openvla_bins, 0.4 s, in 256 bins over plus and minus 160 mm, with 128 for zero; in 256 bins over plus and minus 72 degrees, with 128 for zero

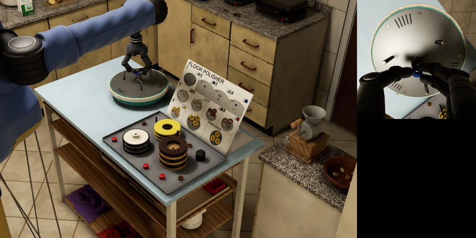R -211 -239 2499, -1 81 58, 99 10 -12, 13, tips 0 -20 159, 15 12 159, -15 18 161. Base. Camera 1393, 1 -81 -58

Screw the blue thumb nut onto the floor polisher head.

132 129 133 128 129 128 0 128 128 128 128 128 128 128 128 128 128 128 128
